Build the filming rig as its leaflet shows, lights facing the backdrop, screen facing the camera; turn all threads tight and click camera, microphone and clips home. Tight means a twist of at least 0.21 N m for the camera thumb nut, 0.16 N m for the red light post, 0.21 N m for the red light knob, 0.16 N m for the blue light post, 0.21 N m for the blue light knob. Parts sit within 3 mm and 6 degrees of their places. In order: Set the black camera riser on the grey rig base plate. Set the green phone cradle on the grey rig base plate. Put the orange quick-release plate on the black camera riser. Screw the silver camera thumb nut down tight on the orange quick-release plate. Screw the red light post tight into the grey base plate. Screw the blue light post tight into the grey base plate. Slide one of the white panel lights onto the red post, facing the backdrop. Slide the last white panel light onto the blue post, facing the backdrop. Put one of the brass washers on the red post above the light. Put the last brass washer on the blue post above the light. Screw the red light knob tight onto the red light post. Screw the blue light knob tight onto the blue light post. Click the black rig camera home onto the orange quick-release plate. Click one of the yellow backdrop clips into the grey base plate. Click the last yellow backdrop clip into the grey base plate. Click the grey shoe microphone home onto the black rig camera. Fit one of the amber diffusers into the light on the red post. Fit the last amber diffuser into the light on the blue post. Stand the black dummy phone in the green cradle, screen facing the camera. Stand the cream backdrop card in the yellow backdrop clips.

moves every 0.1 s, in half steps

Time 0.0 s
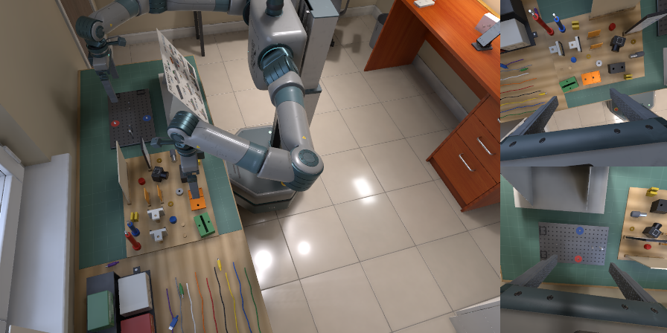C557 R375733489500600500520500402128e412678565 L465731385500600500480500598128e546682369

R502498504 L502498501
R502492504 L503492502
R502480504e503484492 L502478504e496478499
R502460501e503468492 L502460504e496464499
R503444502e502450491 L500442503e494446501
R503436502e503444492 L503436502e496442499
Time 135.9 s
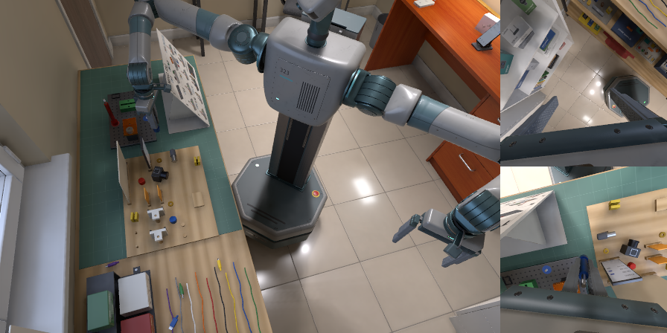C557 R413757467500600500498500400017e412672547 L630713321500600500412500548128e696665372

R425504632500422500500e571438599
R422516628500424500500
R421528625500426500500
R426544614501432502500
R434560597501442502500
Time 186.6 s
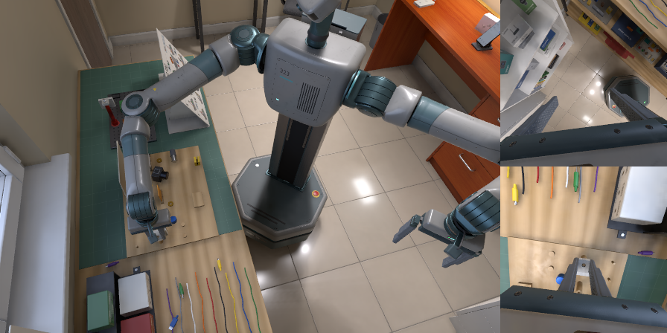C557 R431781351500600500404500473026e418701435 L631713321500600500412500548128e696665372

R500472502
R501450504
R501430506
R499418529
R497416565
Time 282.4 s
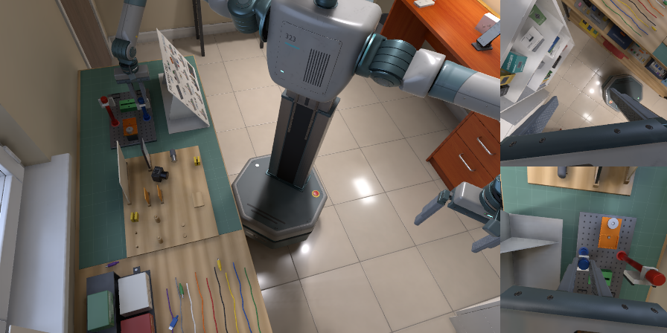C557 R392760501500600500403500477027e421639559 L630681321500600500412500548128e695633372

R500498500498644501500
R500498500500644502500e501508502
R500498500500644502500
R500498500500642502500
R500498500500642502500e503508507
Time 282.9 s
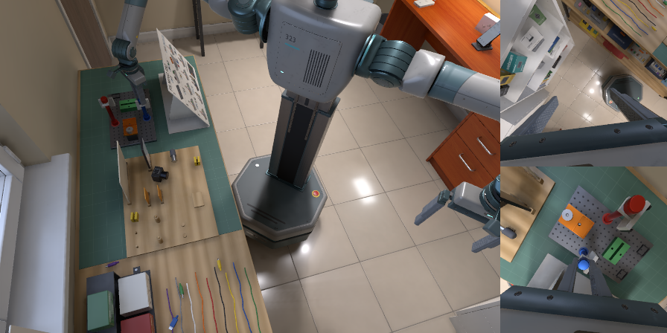C557 R392760501500600500440500580027e421640560 L630681321500600500412500548128e695633372

R498498500500644502500
R498498500500644502500
R498498500500644502500
R498498501500644502500e503506505
R498498501500644502500
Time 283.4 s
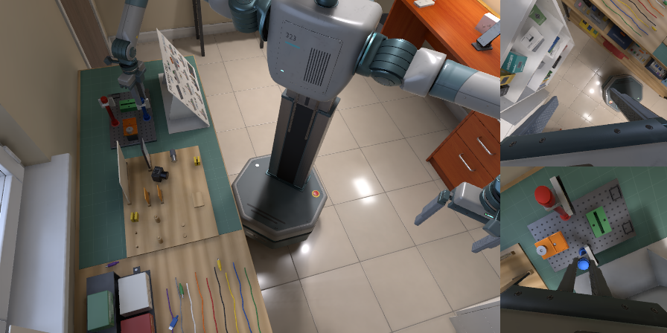C557 R392760500500600500541500591027e421641561 L630681321500600500412500548128e696632372

R500498502500644502500
R500498502500642502500
R500498502500642500500e501506502
R500498502500642500500
R500498502500610500500
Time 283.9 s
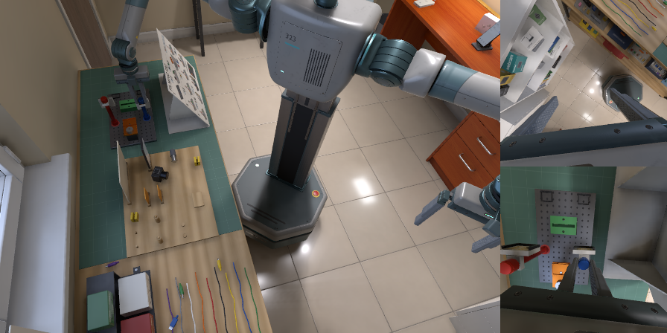C557 R392761500500600500598500520027e422642561 L630681321500600500412500548128e696633372

R500498502500564500500
hold
hold
hold
R500498502500454500510
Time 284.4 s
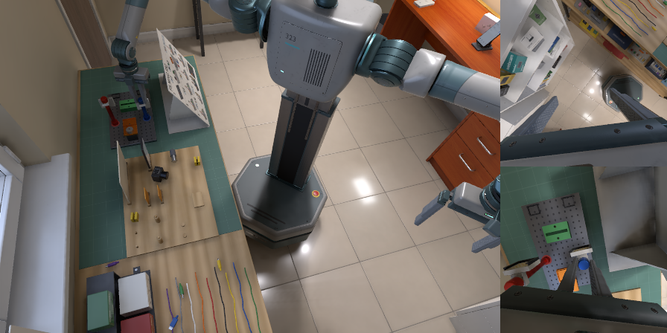C557 R392761500500600500600500492027e422642561 L630681321500600500412500548128e695633372

R500498502500406500500e500500502
R500498502500370500500
R500498502500358500500
R500498502500354502500
R500498502500354502500e500498500
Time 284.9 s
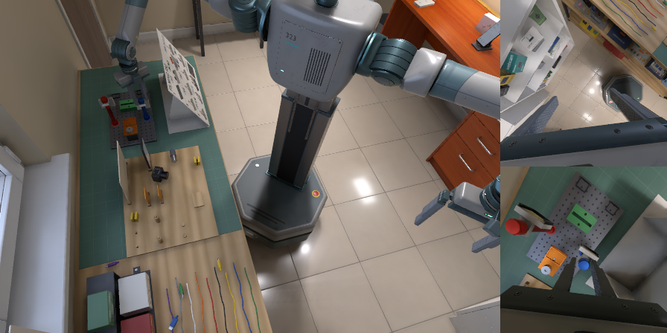C557 R392760500500600500565500576037e421641561 L630681321500600500412500548128e696632372

R501500502500356500500
R501500502500358500500
R501498502500356500500
R502498500500356500500e499498498
R502498500500356500500
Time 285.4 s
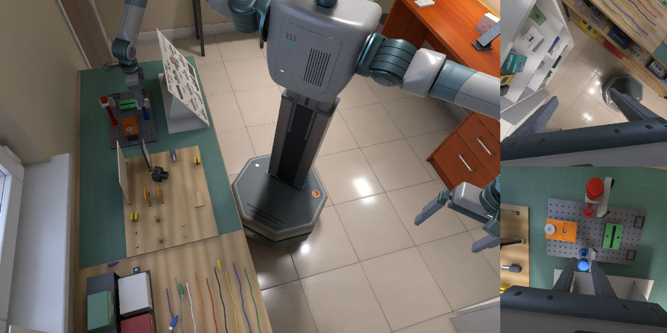C557 R392761500500600500465500594037e421640560 L630681321500600500412500548128e696632372

R502498500500358500500
R501498502500358500500
R501498502500358500500e497498495
R501500502500356500500
R500498500500356500500
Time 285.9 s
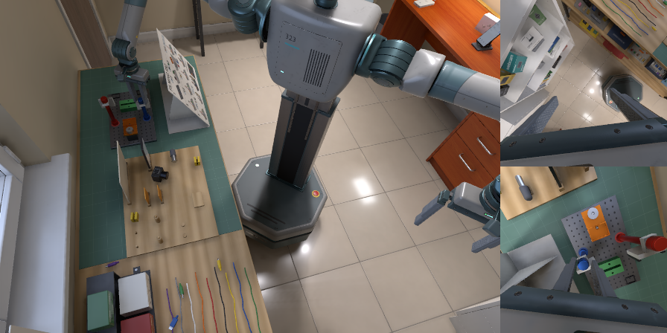C557 R392760500500600500401500516037e421639560 L630681321500600500412500548128e695633372

R502498500500356500500e497498495
R502498500500358500500
R502498500500358500500
R501498502500358500500e497500495
R501500502500356500500
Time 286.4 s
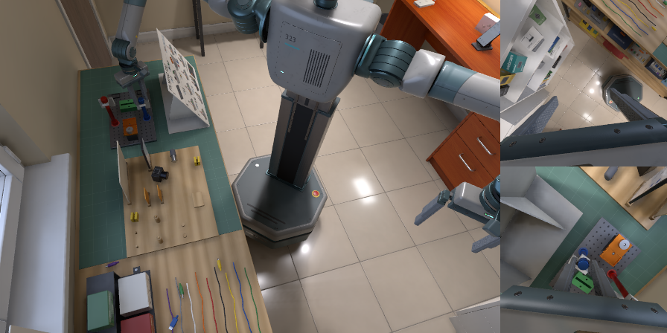C557 R392760500500600500438500422037e420638559 L630681321500600500412500548128e695633372

R501500502500356500500
R501500502500356500500e497500495
R501498502500358500500
R500498500500358500500
R501498502500358500500
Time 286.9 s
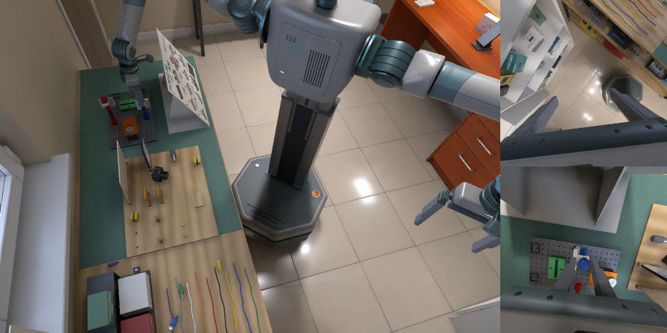C557 R392761501500600500538500407037e420638559 L630681321500600500412500548128e695633372

R502498500500358500500e498498500
R501498502500390500500
R500498500500436502500
hold
hold
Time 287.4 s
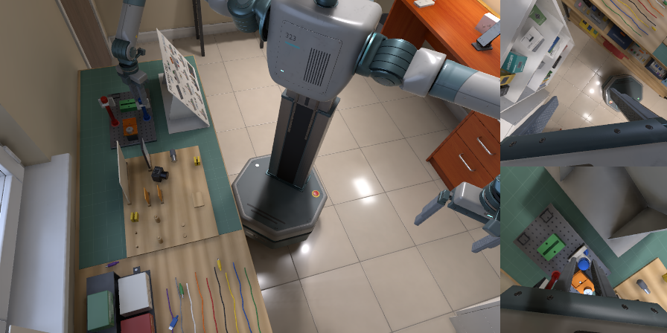C557 R392761500500600500583500445037e420637558 L630681321500600500412500548128e696632372

hold
R501498502500546500484
R501498502500594500500
R501498502500630500500e501506502
R501498502500640500500
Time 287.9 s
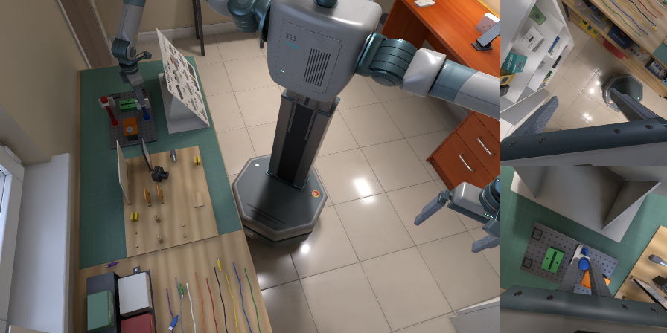C557 R392761500500600500545500410026e420637558 L630681321500600500412500548128e696632372

R501498502500642500500
R501498502500642500500
R502498500500644500500e500506500
R502498500498644500500
R502498500498644500500
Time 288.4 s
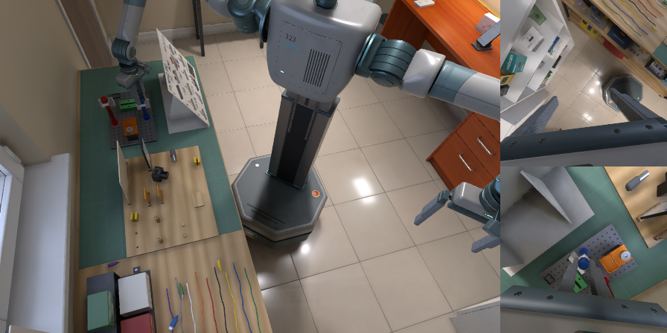C557 R392761501500600500453500412026e420638559 L630681321500600500412500548128e695633372

R502498500498642500500e501506502
R502498500498642500500
R502498500498642500500
R500498498500644500500e501508504
R500498498500644500500
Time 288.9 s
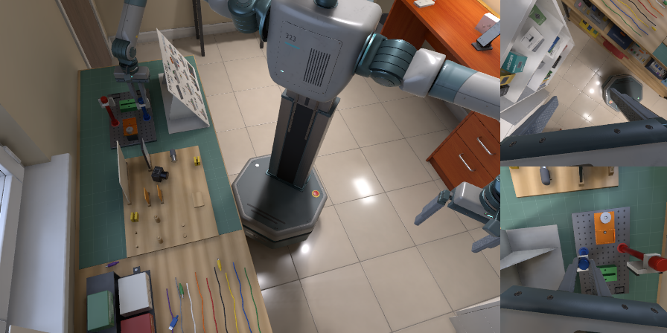C557 R392761501500600500400500508026e421639560 L630681321500600500412500548128e695632372

R500498498500644502500
R500498500500642502500
R498498500500642502500e504506507
R498498500500642502500
R498498500500644502500
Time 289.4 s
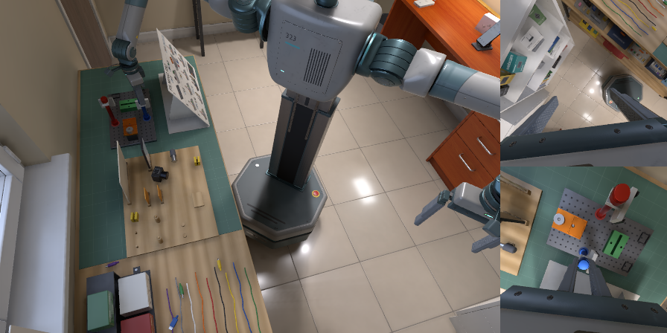C557 R392761501500600500458500591026e421640560 L630681321500600500412500548128e696632372

R498498500500644502500
R498498500500644502500e501506502
R498498501500642502500
R498498501500642502500
R498498501500644502500
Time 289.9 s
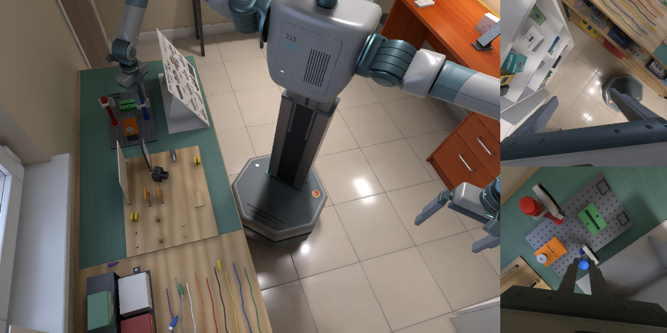C557 R392761500500600500558500581026e421641561 L630681321500600500412500548128e695633372

R498498501500644502500e500506500
R498498501500644502500
R500498502500642502500e503510505
R500498502500610502500
R499498504500564502500
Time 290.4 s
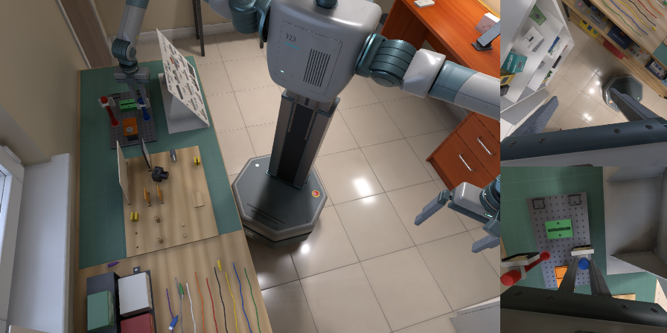C557 R392761500500600500600500498026e422642561 L630681321500600500412500548128e695633372

hold
hold
hold
R500498502502452500511
R500498502502406500500
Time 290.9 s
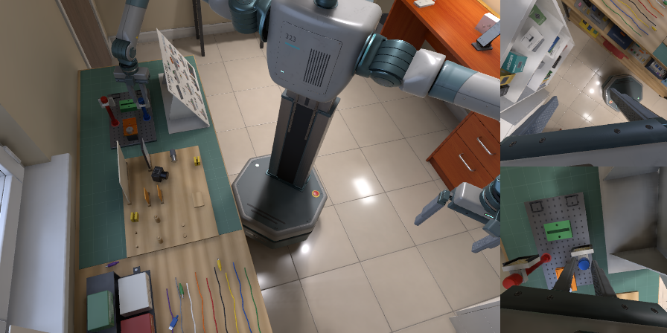C557 R392761500500600500600500505037e422642561 L630681321500600500412500548128e695633372

R501498502500370500500e497498495
R502498500500360500500
R501498502500358500500
R502498500500358500500e498498500
R502498500500358500500
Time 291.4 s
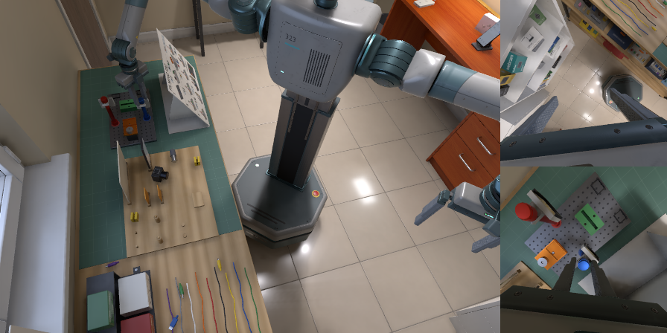C557 R392761501500600500547500588037e421641561 L630681321500600500412500548128e695633372

R500500500500358500500
R500500502500358500500
R501498502500358500500e499496498
R502498500500358500500
R501498502500358500500
